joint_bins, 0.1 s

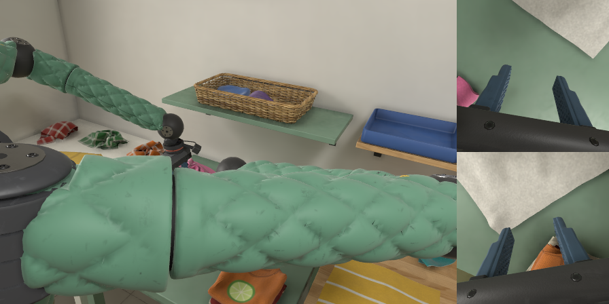R joints 80 50 -107 118 -110 66 30, 639 -176 897, 5 9 -99, 69 -73 -3, 50. L joints 89 34 -114 99 85 -59 -25, 773 93 906, 4 -12 -99, -100 2 -4, 53. Torso joints 799. Base. Camera -31 -546 1558, 77 43 -46, 50 -87 3

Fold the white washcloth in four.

129 127 127 125 132 127 111 124 127 125 129 125 131 126 114 123 129 128 128 128
